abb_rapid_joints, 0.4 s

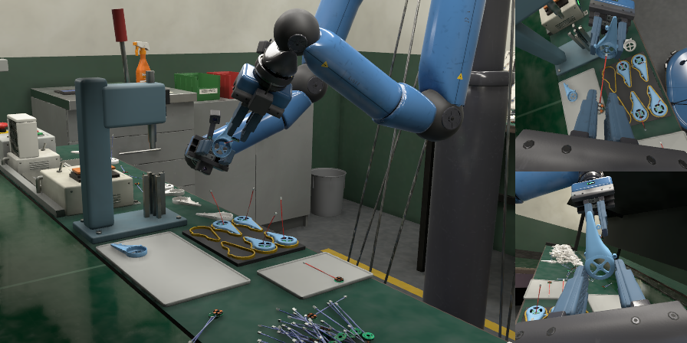R joints -1 14 52 103 -94 40, 479 11 175, 2 97 23, 90 -12 42, 39. L joints 4 0 124 34 -103 86, 464 120 238, 29 -53 -80, -90 12 -41, 15. Torso joints 718. Base. Camera 740 1178 426, -28 -93 -24, -96 28 1
T_ROB_R: MoveAbsJ [-1.4,13.6,51.9,103.2,-93.5,40.0], vmax, fine, tool0;
T_ROB_R: g_MoveTo 38.9;
T_ROB_L: MoveAbsJ [3.9,-0.3,124.3,34.1,-103.5,86.2], vmax, fine, tool0;
T_ROB_L: g_MoveTo 15.2;
Set_torso [718.2];
Set_base [0.0,0.0,0.0];

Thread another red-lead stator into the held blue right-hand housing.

T_ROB_R: g_MoveTo 29.0;
T_ROB_L: MoveAbsJ [3.1,-0.4,124.2,33.8,-102.8,86.7], vmax, fine, tool0;
T_ROB_L: g_MoveTo 6.1;
Set_base [0.2,0.1,0.0];
